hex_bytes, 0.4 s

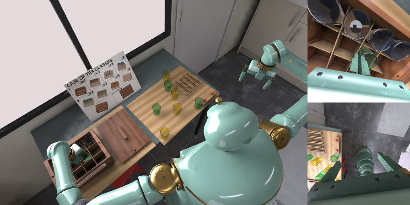R 471 749 563, -1 100 1, 89 1 -45, 110. L -448 970 241, 4 100 6, 58 -7 81, 5. Base. Camera 1066, -4 85 52, 100 5 0

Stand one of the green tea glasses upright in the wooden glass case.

8008008008008008000008007F980A800800800D4F800800800
